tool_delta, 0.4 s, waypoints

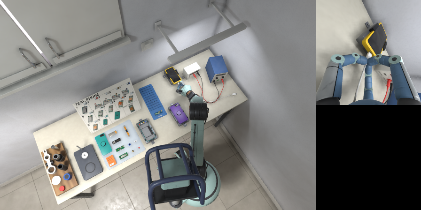R 195 1550 821, -39 50 77, 66 -43 61, 2, tips 0 -11 130, 4 2 130, -10 6 131. Base. Camera 1596, 1 92 38, 100 -1 0

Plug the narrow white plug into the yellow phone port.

R508503518500501499498t500503500i498499500m506497499 B500500500
